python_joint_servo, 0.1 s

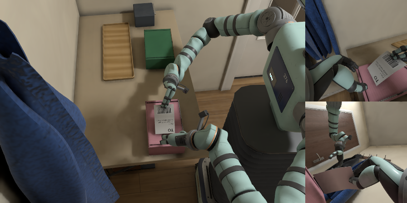R joints 41 47 -59 97 11 40 12, 462 -20 1014, 40 86 -32, -8 39 92, 0, tips 14 31 103, 18 38 104, 5 39 105. L joints 69 71 -76 132 54 -61 135, 436 111 1010, 3 -57 -82, -98 -17 8, 45, tips 13 -10 105, 18 -69 105, 3 -68 106. Torso joints 298. Base. Camera 514 599 1881, -1 -59 -80, -100 2 -1
right.servo_j([0.714, 0.825, -1.033, 1.691, 0.189, 0.702, 0.213])
right.gripper.move(0.000)
right.move_thumb(0.014, 0.031, 0.103)
right.move_index(0.018, 0.038, 0.104)
right.move_middle(0.005, 0.039, 0.105)
left.servo_j([1.212, 1.236, -1.327, 2.310, 0.941, -1.064, 2.360])
left.gripper.move(0.045)
left.move_thumb(0.013, -0.010, 0.105)
left.move_index(0.018, -0.069, 0.105)
left.move_middle(0.003, -0.068, 0.106)
torso.move(0.298)
base.move(0.000, 0.000, 0.000)

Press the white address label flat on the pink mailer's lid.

right.servo_j([0.710, 0.821, -1.052, 1.648, 0.152, 0.766, 0.199])
right.move_thumb(0.014, 0.046, 0.097)
right.move_index(0.016, 0.028, 0.099)
right.move_middle(0.004, 0.034, 0.102)
left.servo_j([1.191, 1.083, -1.345, 2.277, 0.876, -1.181, 2.469])
left.gripper.move(0.046)
left.move_thumb(0.012, -0.010, 0.105)
left.move_index(0.018, -0.068, 0.105)
left.move_middle(0.002, -0.069, 0.106)
